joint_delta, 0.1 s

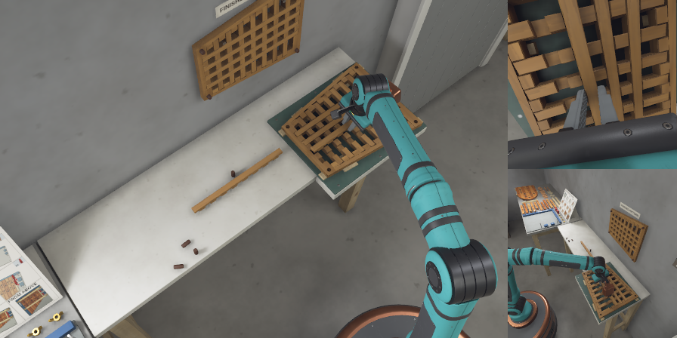R joints 32 10 94 5 68 63, 684 -376 51, 17 -2 -99, 98 -12 17, 18. Camera 268 433 1419, 33 -32 -89, -70 -71 -1

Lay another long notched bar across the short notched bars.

R501498512507483495482
